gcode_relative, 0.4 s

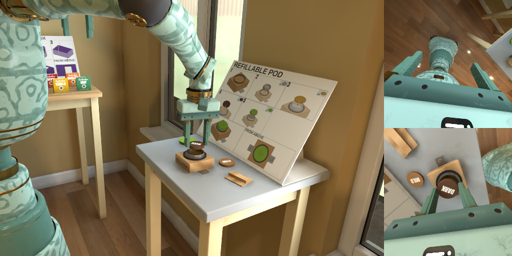R 288 -537 74, -1 0 -100, -77 64 1, 46. L 349 -6 339, 0 0 -100, 0 -100 0, 110. Base. Camera -412 -922 403, 82 47 -34, 51 -86 3

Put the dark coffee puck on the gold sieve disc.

T1 G91 G1 X-1.5 Y1.8 Z-10.3 A0.0 B0.0 C0.0 S42.3
